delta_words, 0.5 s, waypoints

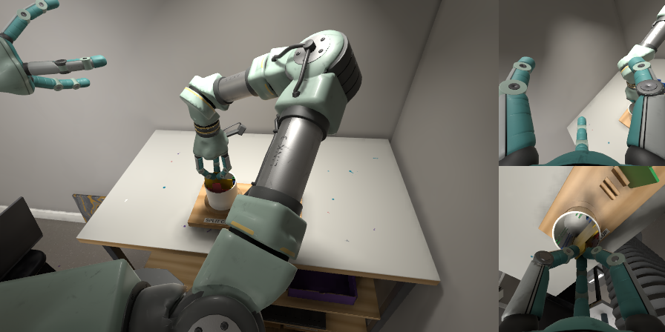R -125 504 540, -2 100 5, 2 5 -100, 5, tips 0 -13 147, 7 6 146, -9 5 146. L -324 145 500, 66 7 74, 74 3 -67, 142, tips 0 82 147, 71 -41 147, -71 -41 147. Camera 672, -4 66 75, 100 6 0

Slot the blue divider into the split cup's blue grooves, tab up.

R right 85 up 11 near 7 ccw 35 tipright 2 open 31t500486500i516507500m486508500 L right 0 tipaway 0
